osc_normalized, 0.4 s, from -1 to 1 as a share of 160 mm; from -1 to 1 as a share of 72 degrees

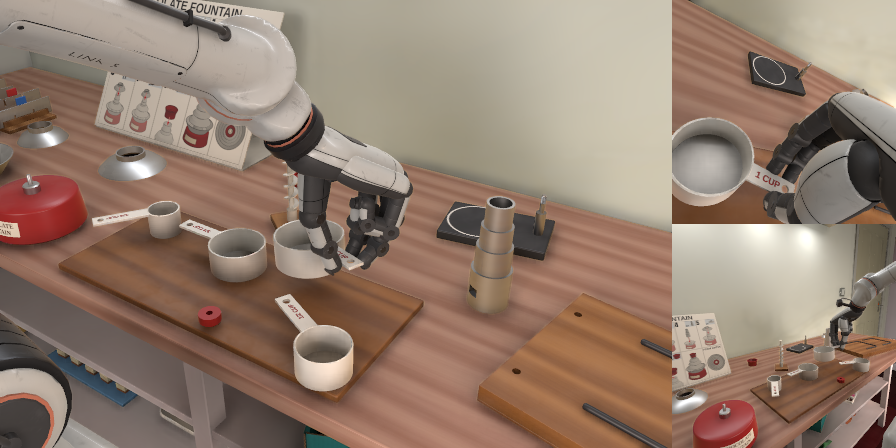R 480 -94 115, 0 0 -100, 90 -43 0, 17, tips 21 45 177, 34 82 178, 9 84 178, -14 58 81, -31 58 73. Base. Camera -107 -448 553, 73 46 -50, 53 -85 0

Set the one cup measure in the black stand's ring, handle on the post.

[0.016, -0.005, 0.085, 0.000, 0.000, 0.000, 0.97, 0.000, 0.000, 0.000, 0.000, 0.000, 0.000, 0.000, 0.000, 0.000, -0.003, 0.019, -0.011, -0.003, 0.006, -0.010, 0.000, 0.000, 0.000]
